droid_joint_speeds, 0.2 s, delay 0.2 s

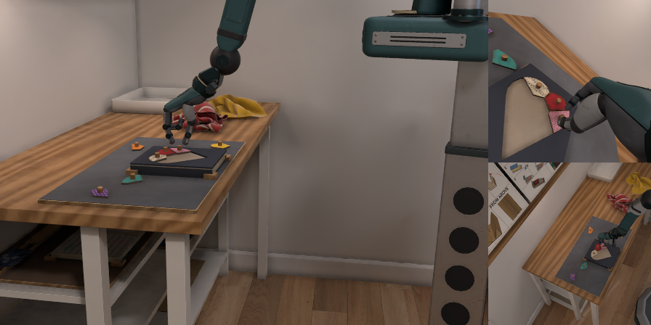R joints -15 63 101 -23 4, 605 164 868, 1 4 -100, 98 21 2, 10, tips 15 29 125, 15 64 126, 6 44 73. Torso joints 803. Camera -166 1413 1207, 41 -87 -26, -90 -43 1

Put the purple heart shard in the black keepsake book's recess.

[-0.32, 0.08, -0.27, 0.20, -0.05, 0.90, 0.000, 0.000, 0.000, 0.000, 0.000, 0.000, 0.000, 0.000, 0.000, 0.000]
